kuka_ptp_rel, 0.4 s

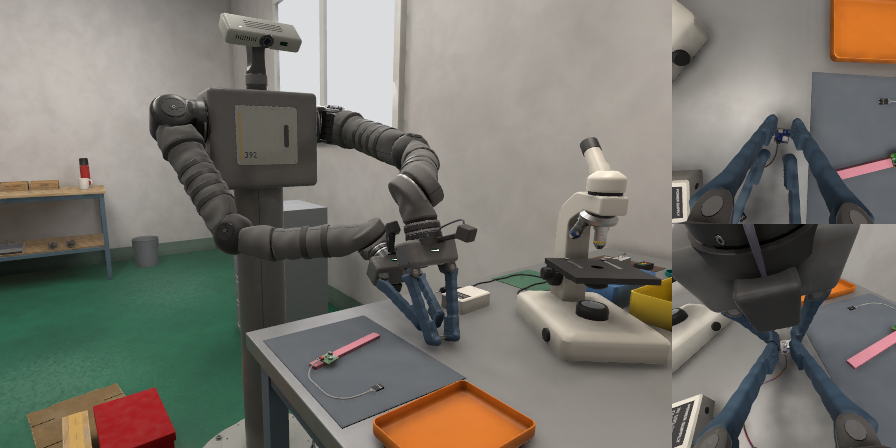R joints 36 -11 -52 65 120 74 50, 709 84 849, 92 -10 -39, -11 -99 0, 18. L joints 76 10 -89 51 -135 75 22, 753 76 838, 37 -3 -93, -6 -100 1, 21. Camera 1241 -382 1150, -87 46 -19, 47 88 0

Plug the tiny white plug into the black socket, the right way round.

R: PTP_REL {A1 -0.08, A2 -0.02, A3 0.01, A4 0.15, A5 -0.08, A6 0.12, A7 -0.12}
L: PTP_REL {A1 0.04, A2 -0.07, A3 -0.32, A4 0.23, A5 -0.46, A6 -0.01, A7 0.52}
L: GRIP(32.5)
